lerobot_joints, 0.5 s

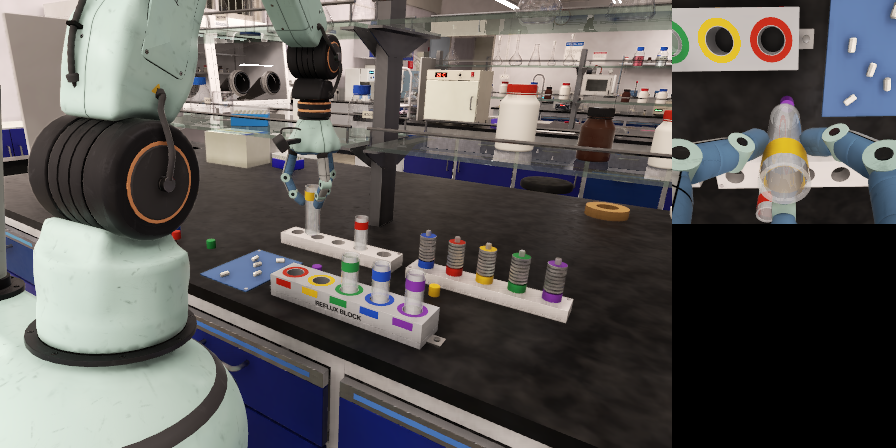R joints -8 7 119 -1 44 -50, 379 56 983, 1 1 -100, 52 85 1, 23, tips 0 -20 145, 18 10 145, -15 9 144. Torso joints 260. Base. Camera -284 -437 1205, 79 53 -31, 56 -83 2
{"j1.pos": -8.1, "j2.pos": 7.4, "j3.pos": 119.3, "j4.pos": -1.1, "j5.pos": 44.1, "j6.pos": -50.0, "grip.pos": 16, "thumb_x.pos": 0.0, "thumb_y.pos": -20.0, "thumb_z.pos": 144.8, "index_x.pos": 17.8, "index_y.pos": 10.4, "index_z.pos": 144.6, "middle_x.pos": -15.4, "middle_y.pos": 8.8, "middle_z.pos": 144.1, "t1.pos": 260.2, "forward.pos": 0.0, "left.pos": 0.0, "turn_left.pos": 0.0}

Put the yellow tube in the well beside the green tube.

{"j1.pos": 2.1, "j2.pos": 3.3, "j3.pos": 133.2, "j4.pos": 0.9, "j5.pos": 34.7, "j6.pos": -61.6, "grip.pos": 6, "thumb_x.pos": 0.0, "thumb_y.pos": -4.1, "thumb_z.pos": 136.8, "index_x.pos": -1.9, "index_y.pos": -2.4, "index_z.pos": 131.9, "middle_x.pos": 2.4, "middle_y.pos": -0.7, "middle_z.pos": 133.4, "t1.pos": 260.2, "forward.pos": 0.0, "left.pos": 0.0, "turn_left.pos": 0.0}
